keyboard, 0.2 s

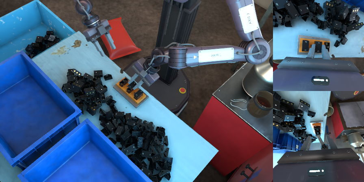R -74 885 764, 47 75 -46, 70 0 71, 52. L 45 964 640, -49 87 -9, -67 -31 67, 22. Base. Camera 1043, 5 85 53, 100 -6 0

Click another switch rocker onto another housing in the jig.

L> d1 f6 i3 j1 x22
